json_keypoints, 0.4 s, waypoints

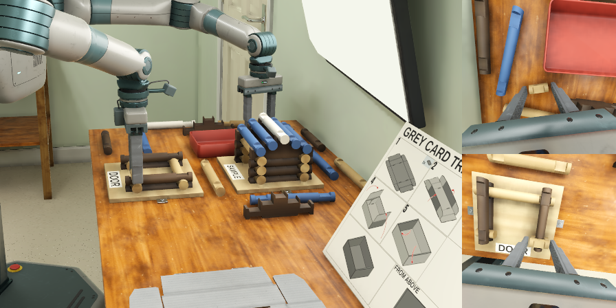R 491 -228 53, 1 0 -100, 39 -92 0, 57. L 708 300 18, 0 0 -100, -80 -60 0, 64. Base. Camera 956 -1640 620, -16 93 -33, 98 18 2
{"right": {"points": [490.1, -228.5, 173.0, 475.8, -193.0, 53.0, 505.7, -263.9, 53.1]}, "left": {"points": [708.2, 300.3, 137.9, 675.1, 275.0, 17.9, 741.7, 325.6, 18.0]}, "base": [0.0, 0.0, 0.000]}

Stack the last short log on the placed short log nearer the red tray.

{"right": {"points": [491.1, -228.7, 177.7, 476.1, -192.6, 57.7, 506.1, -264.6, 57.6]}, "left": {"points": [709.1, 299.6, 137.9, 686.3, 281.9, 18.0, 731.6, 316.9, 17.8]}, "base": [0.4, 0.1, -0.001]}
